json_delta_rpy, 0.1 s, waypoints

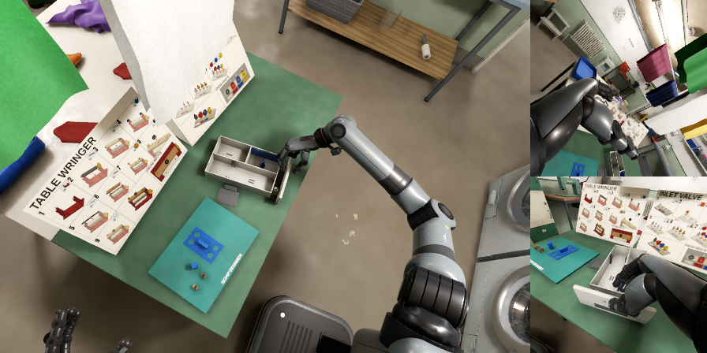R 386 -536 105, -1 52 -85, 100 4 2, 22, tips 17 28 124, 25 66 125, 6 66 125, -13 41 66. L 602 36 415, -2 -100 4, -99 2 11, 96, tips 17 13 122, 29 -106 124, 6 -107 125, -18 -107 121. Camera 415 -87 1000, 4 -40 -92, -93 -35 12

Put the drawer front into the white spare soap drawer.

{"right": {"position": {"x": 0.1, "y": -7.1, "z": 27.8}, "rotation": {"roll": -0.3, "pitch": 0.0, "yaw": -0.1}, "thumb": {"thumb_x": 0.1, "thumb_y": -0.2, "thumb_z": 0.0}, "index": {"index_x": -0.3, "index_y": -0.1, "index_z": -0.1}, "middle": {"middle_x": 0.0, "middle_y": 0.1, "middle_z": 0.0}, "ring": {"ring_x": -0.1, "ring_y": 0.0, "ring_z": 0.1}}, "left": {"position": {"x": -0.2, "y": 0.0, "z": -0.9}}}
